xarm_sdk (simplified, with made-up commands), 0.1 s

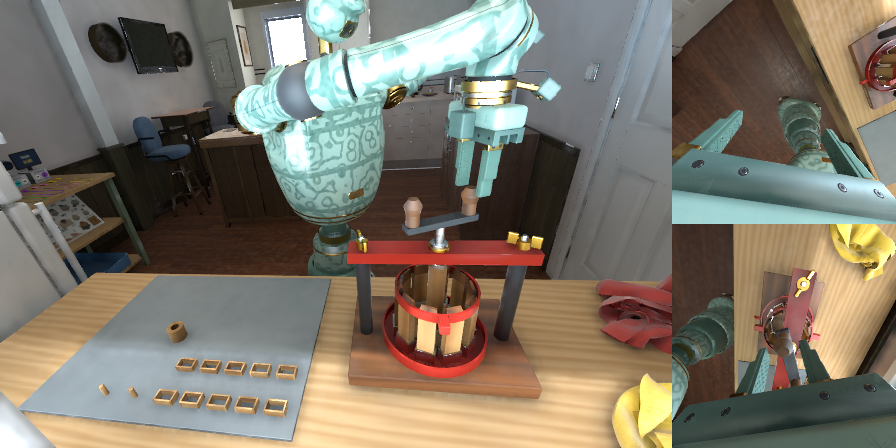R 595 -117 356, -2 -2 -100, 93 -37 -1, 42. L 399 256 427, 0 0 -100, 0 -100 0, 110. Base. Camera 840 -555 543, -73 49 -47, 59 80 -9
right.set_servo_cartesian([594.9, -116.8, 355.7, -179.5, 1.3, 68.0])
right.set_gripper_position(327)
left.set_servo_cartesian([398.8, 255.7, 427.2, -180.0, -0.1, 0.0])
left.set_gripper_position(850)
base.move(0.0, 0.0, 0.0)

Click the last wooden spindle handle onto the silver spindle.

right.set_servo_cartesian([575.8, -121.3, 395.2, -179.6, 1.4, 68.0])
left.set_servo_cartesian([398.4, 255.7, 427.2, -180.0, -0.2, 0.0])
base.move(-0.2, -0.1, 0.0)
